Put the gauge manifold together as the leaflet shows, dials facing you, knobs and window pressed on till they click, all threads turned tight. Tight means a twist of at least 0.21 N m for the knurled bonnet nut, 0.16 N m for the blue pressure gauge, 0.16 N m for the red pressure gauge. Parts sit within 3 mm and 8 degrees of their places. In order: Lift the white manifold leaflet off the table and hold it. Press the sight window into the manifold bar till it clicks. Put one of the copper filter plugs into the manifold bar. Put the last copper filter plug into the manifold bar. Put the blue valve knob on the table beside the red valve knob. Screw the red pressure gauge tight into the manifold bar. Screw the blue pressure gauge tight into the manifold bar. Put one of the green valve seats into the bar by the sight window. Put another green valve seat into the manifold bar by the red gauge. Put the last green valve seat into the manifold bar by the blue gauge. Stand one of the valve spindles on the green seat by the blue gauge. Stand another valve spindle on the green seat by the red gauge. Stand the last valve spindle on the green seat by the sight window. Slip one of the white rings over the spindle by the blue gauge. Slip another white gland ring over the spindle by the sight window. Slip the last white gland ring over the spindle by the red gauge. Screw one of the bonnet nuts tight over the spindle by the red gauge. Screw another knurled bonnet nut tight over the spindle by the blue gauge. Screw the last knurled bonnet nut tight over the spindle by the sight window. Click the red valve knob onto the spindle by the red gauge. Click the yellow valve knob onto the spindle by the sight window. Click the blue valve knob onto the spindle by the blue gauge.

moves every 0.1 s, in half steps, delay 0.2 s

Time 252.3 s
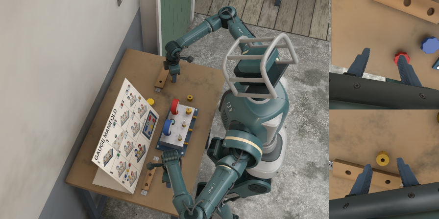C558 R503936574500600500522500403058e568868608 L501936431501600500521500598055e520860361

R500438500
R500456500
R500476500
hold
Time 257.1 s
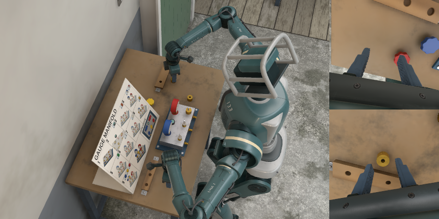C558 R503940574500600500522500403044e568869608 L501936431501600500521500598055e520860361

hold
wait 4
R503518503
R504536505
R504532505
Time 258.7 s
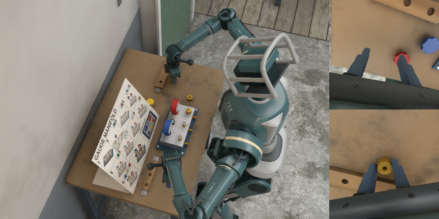C558 R504946575500600500522500403028e568871608 L501936431501600500521500598055e520860361

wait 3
R500476500
R500448500500496500500
R501418496500480500500
R501404491500464500500
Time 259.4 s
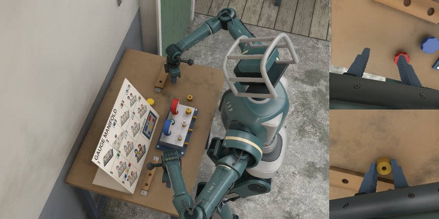C558 R504942575500600500523500403027e569869608 L501936431501600500521500598055e520860361

R502398480502446499500
R503402467502430499500e487458494
R504416444500416500500
R504434427499406498500
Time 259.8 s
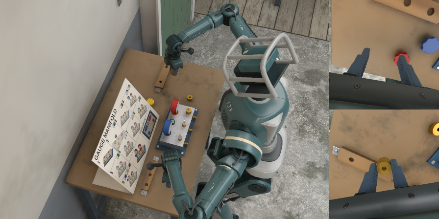C558 R504922571500600500552501415027e568861609 L501936431501600500521500598055e520860361

R505458416499400498500
R507478411500400500500
R508490406500398500500e445492470
R506496407500400500500e444490467
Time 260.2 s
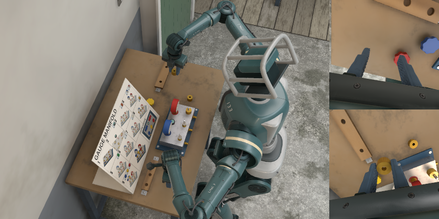C558 R505910556500600500595500468027e559858604 L501936431501600500521500598055e520860361

R506500407498400501500
R508500408500400500500
R508496408500398500500
R506496409499398498500
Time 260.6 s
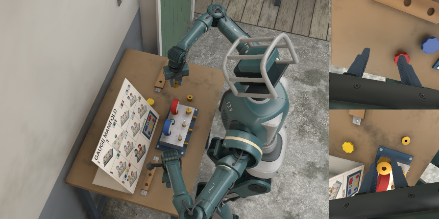C558 R507909533499600501587500550027e547857596 L501936431501600500521500598055e520860361

R506498407497400499500
R506498407498400501500e445496434
R506498407498398501500
R506498407500398500500
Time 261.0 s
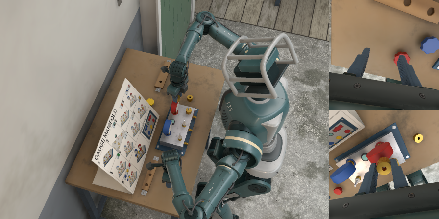C558 R508909516500600500538500592027e534857583 L501936431501600500521500598055e520860361

R508504406500398500500
R506510409498400501500
R506528415498402501500
R506546426498410501500
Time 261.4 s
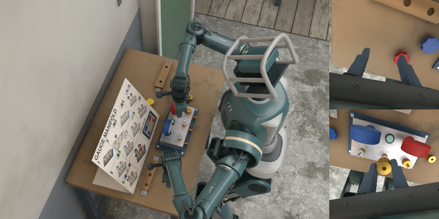C558 R509909495500600501464500593027e524858566 L501936431501600500521500598055e520860361

R503556454498440501500
R500550483498472501500
R499530498
hold
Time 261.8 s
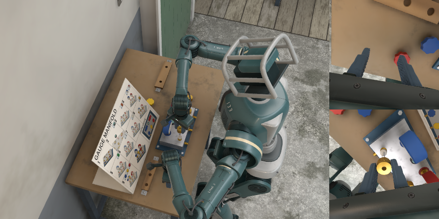C558 R510919483500600500421500561027e521864557 L501936431501600500521500598055e520860361

hold
hold
R501504502
R501508502
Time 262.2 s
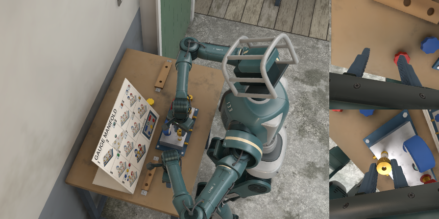C558 R510921483500600499420501560027e521865557 L501936431501600500521500598055e520860361

R501512502
R500514500
R500520500
R500526500
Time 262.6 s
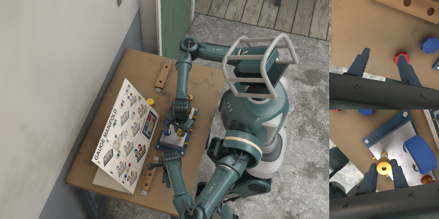C558 R510924483500600499420501560027e521866557 L501936431501600500521500598055e520860361

R500522500
R500512500
R500506500
R500502500
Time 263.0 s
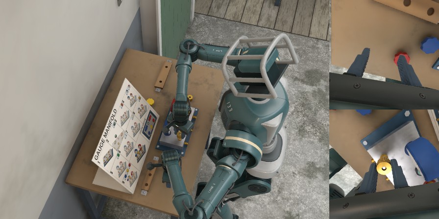C558 R510928483500600500420501560027e521868557 L501936431501600500521500598055e520860361

hold
hold
R500510500
R500522500
R500522500
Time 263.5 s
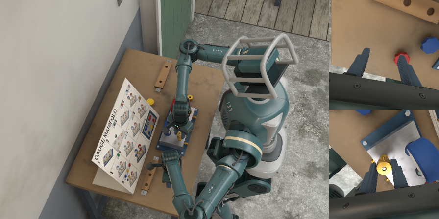C558 R510929483500600500420500560027e521869557 L501936431501600500521500598055e520860361

R500514500
hold
R500502500500508500500
R500502500500544500500
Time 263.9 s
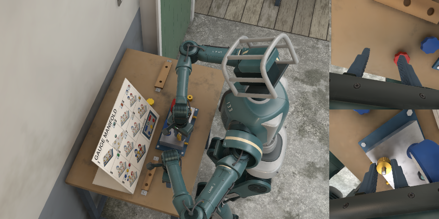C558 R510932483500600500420500560027e521870557 L501936431501600500521500598055e520860361

R500502500500582500500
R500502500500602500500
R500502500500606500500
R500502500500606500500
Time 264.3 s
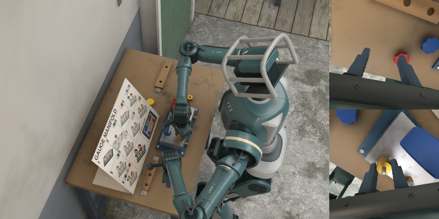C558 R510932483500600500459500591027e521871557 L501936431501600500521500598055e520860361

R500502500499608498500
R500502500499608498500
R500502500501608497500
R500502500502606499500
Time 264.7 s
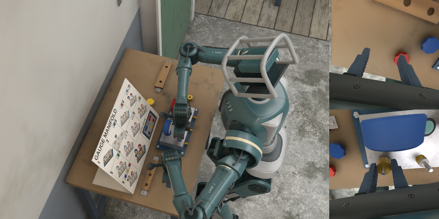C558 R510932483500600500535500594027e522874557 L501936431501600500521500598055e520860361

R500502500500608500500
R500502500500608500500
R500502500499606498500
R500502500499606498500
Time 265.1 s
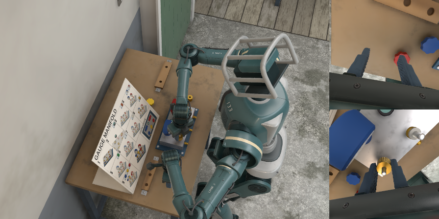C558 R510932483499600500591500542027e522876556 L501936431501600500521500598055e520860361

R500502500499608498500
R500502500499608498500
R500502500499608498500
R500502500499606498500
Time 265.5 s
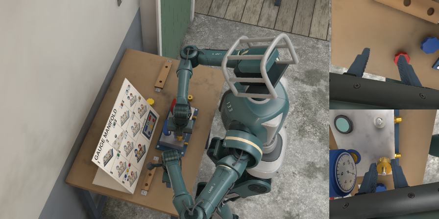C558 R510932483499600500594501465027e523879556 L501936431501600500521500598055e520860361

R500502500499606498500
R500502500499606498500
R500502500499606498500
R500502500499606498500e508528497
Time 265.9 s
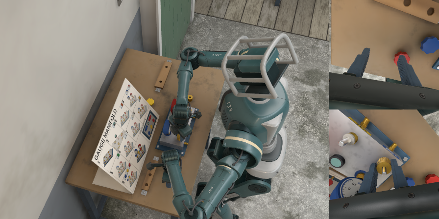C558 R510932483499600500542501409027e523882556 L501936431501600500521500598055e520860361

R500502500499606498500
R500502500499606498500
R499502498499606498500e503510497
R499502498499606498500e501498502
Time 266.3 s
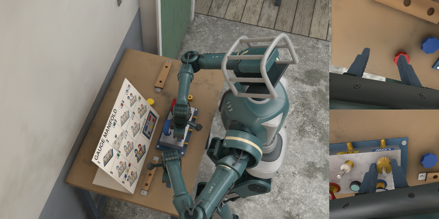C558 R510933483500600500466500406027e525887555 L501936431501600500521500598055e520860361

R499502498500606500500
R499500498500606500500
R499500498500600500500
R499500498500562500500
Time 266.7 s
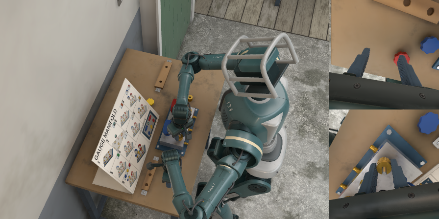C558 R510933483500600500409500458027e525889555 L501936431501600500521500598055e520859362

R499500498498524501500
hold
hold
R499502498500498500510
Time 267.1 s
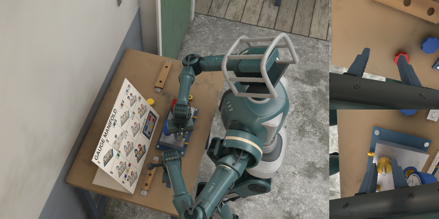C558 R510933483500600500401500485027e526891555 L501936431501600500521500598055e520859361

R499502498500500500509
hold
hold
R500498500500492500500
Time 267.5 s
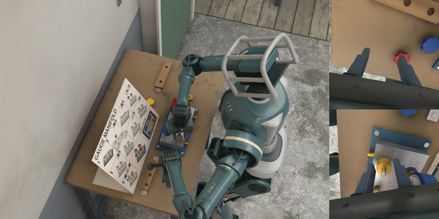C558 R510933483500600500401500485036e526891554 L501936431501600500521500598055e520859361

R500498500500452500500
R500500500500412500500
R501502502500392500500
R501500502500388500500
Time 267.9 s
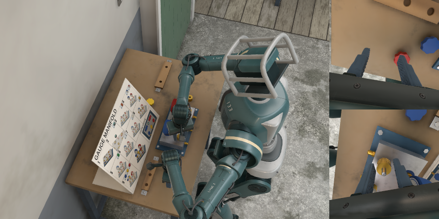C558 R510933483500600500412500453036e525889555 L501936431501600500521500598055e520859361

R500500500500388500500
R500500500498388501500
R500500500498390501500
R501500502500388500500
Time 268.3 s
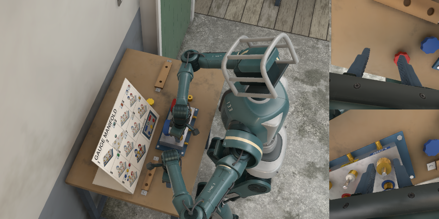C558 R510933483500600500474500403036e524883556 L501936431501600500521500598055e520859361

R500500500501388502500
R500500500501388502500
R500498500498388501500
R500500500500388500500
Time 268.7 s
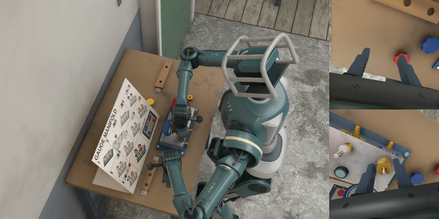C558 R510933483500600501554501416036e523879556 L501936431501600500521500598055e520859361

R500500500500390500500
R500500500500388500500
R500500500500388500500
R500500500498388501500
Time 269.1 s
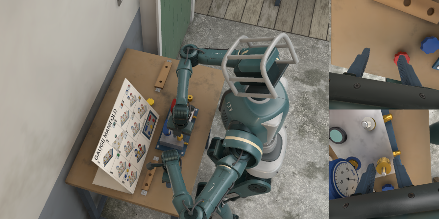C558 R510933483500600501598500483036e522875556 L501936431501600500521500598055e520859361

R500500500500390500500
R500500500500388500500
R500500500500388500500
R500500500500388500500
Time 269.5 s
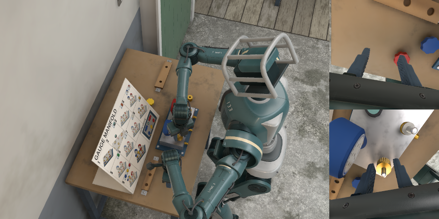C558 R510933483500600500579500561036e522872556 L501936431501600500521500598055e520859361

R500500500500388500500
R500500500498390501500
R500500500498388501500
R500500500500388500500
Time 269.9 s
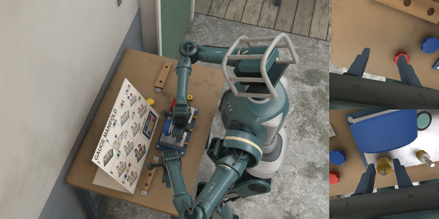C558 R510933483500600500509500600036e521870556 L501936431501600500521500598055e520859361

R500500500500388500500
R500500500500388500500
R500500500501388502500
R500500500501396502500
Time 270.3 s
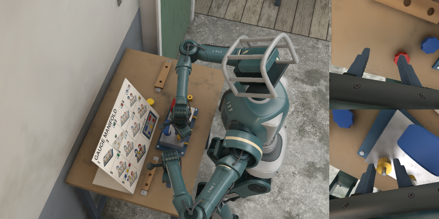C558 R510933483500600500433500574036e521868556 L501936431501600500521500598055e520859361

R500498500500434500500
hold
R500500500
R500500500500500500464
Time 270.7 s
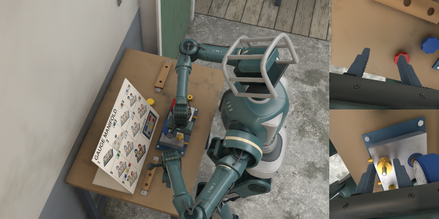C558 R510932483500600500405500532036e521867556 L501936431501600500521500598055e520859361

hold
hold
hold
R500500500500508500500
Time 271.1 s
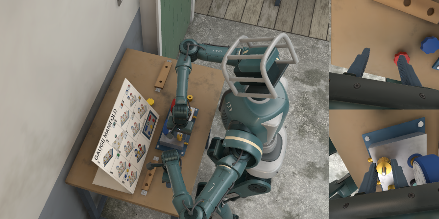C558 R510932483500600500405500532027e521867556 L501936431501600500521500598055e520859361

R500500500500546500500
R500500500500588500500
R500500500500608500500
R500500500500612500500
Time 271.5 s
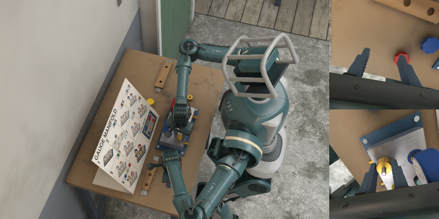C558 R510932483500600500421500561027e521868556 L501936431501600500521500598055e520859361

R500500500500612500500
R500500500500612500500
R500500500499612498500
R500500500499612498500e502518499
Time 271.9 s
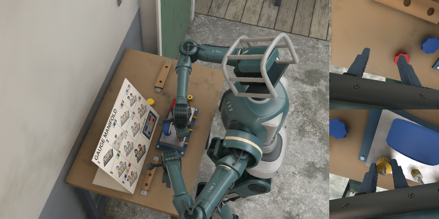C558 R510933483499600500491500600027e521869556 L501936431501600500521500598055e520859361

R500500500500612500500
R500500500500612500500
R500500500499612498500
R500500500499612498500
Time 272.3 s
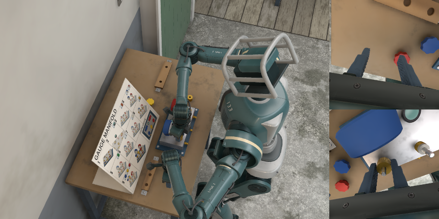C558 R510933483500600500567500574027e522872556 L501936431501600500521500598055e520860361

R500500500502612499500
R500500500502612499500
R500500500499612498500
R500500500499614498500
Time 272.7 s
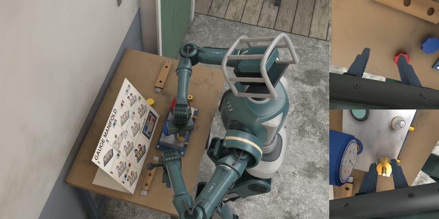C558 R510933483499600501600501501027e522875556 L501936431501600500521500598055e520860361

R500500500499612498500
R500500500499612498500
R500500500499612498500
R500500500499614498500
